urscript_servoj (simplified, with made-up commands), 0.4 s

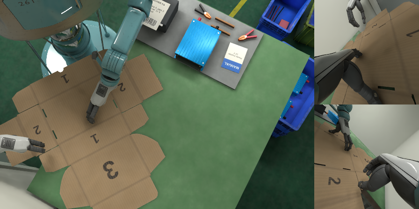R joints 18 46 -32 86 101 -41 -67, 457 -235 57, 17 30 -94, 53 78 34, 31, tips 15 23 124, 21 70 125, 4 69 125. L joints 16 19 -47 96 26 -53 -7, 383 33 -5, 2 -1 -100, -62 78 -2, 96, tips 16 38 104, 21 -130 107, 4 -132 106. Torso joints 390. Base. Camera 754 95 1408, -19 8 -98, 40 92 0
right: servoj([0.3183, 0.8068, -0.5618, 1.4935, 1.7619, -0.7151, -1.1684])
right: rq_move(172)
right: set_thumb([0.015, 0.023, 0.124])
right: set_index([0.021, 0.070, 0.125])
right: set_middle([0.004, 0.069, 0.125])
left: servoj([0.2858, 0.3338, -0.8156, 1.6832, 0.4539, -0.9251, -0.1225])
left: rq_move(0)
left: set_thumb([0.016, 0.038, 0.104])
left: set_index([0.021, -0.130, 0.107])
left: set_middle([0.004, -0.132, 0.106])
set_torso([0.390])
set_base([0.000, 0.000, 0.0000])

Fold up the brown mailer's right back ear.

right: servoj([0.4017, 0.7008, -0.4894, 1.2621, 1.8511, -0.7831, -1.3566])
right: set_middle([0.004, 0.070, 0.125])
left: servoj([0.2817, 0.3323, -0.8224, 1.6456, 0.4622, -0.8963, -0.1390])
left: set_thumb([0.015, 0.036, 0.106])
left: set_index([0.021, -0.129, 0.107])
left: set_middle([0.004, -0.129, 0.110])
set_torso([0.389])
set_base([0.000, 0.000, -0.0002])
